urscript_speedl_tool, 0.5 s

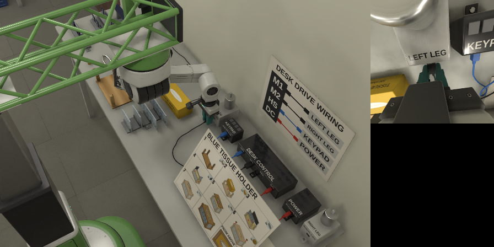R 104 1330 1066, 1 100 1, 51 0 -86, 19. Base. Camera 1370, 0 79 62, 100 0 0

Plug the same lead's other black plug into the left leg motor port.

speedl(in_tool([0.024, 0.001, 0.000, -0.01, 0.01, 0.00]), a=5)
rq_move(255)
set_base([0.000, 0.000, 0.000])
